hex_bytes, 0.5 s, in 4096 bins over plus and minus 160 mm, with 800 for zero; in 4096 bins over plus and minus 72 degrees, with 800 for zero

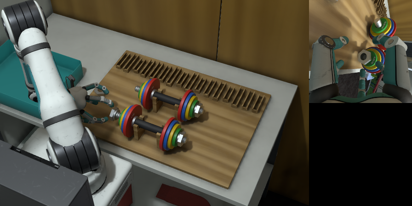R -237 1251 1162, 74 63 23, 53 -34 -78, 97, tips 0 -59 147, 56 -18 147, 28 48 146, -26 48 146, -56 -18 146. Base. Camera 1354, -2 73 69, 100 3 0

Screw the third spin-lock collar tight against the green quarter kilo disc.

82898F7A75D36FD8825B780080080080080080080F7FC8027B780680C800800800800800800
